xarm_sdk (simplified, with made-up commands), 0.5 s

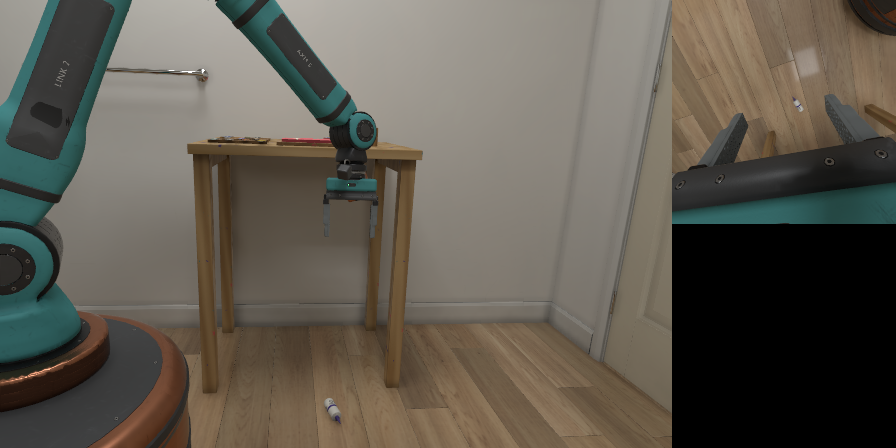R 481 -468 629, -14 -4 -99, -28 96 0, 92. Camera -444 -681 869, 94 25 -23, 26 -96 3
arm.set_servo_cartesian([480.8, -467.6, 628.5, -179.9, -8.2, -164.0])
arm.set_gripper_position(707)

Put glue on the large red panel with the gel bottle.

arm.set_servo_cartesian([481.8, -467.0, 489.5, -180.1, -7.9, -159.4])
